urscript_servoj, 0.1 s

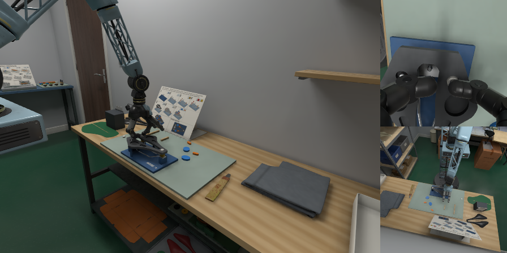R joints -8 42 -12 119 22 21 -17, 617 -16 92, 0 0 -100, 100 -8 0, 13, tips 0 -21 158, 30 125 157, 0 16 157, -30 125 157. Torso joints 583. Base. Camera -36 -726 514, 79 50 -36, 55 -84 4
servoj([-0.1465, 0.7370, -0.2087, 2.0769, 0.3924, 0.3662, -0.3026])
rq_move(233)
set_thumb([0.000, -0.021, 0.158])
set_index([0.030, 0.125, 0.157])
set_middle([0.000, 0.016, 0.157])
set_ring([-0.030, 0.125, 0.157])
set_torso([0.583])
set_base([0.000, 0.000, 0.0000])

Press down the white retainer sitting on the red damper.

servoj([-0.1437, 0.7514, -0.2034, 2.0739, 0.3942, 0.3629, -0.3039])
rq_move(227)
set_middle([0.000, 0.019, 0.161])
set_base([0.000, 0.000, -0.0001])
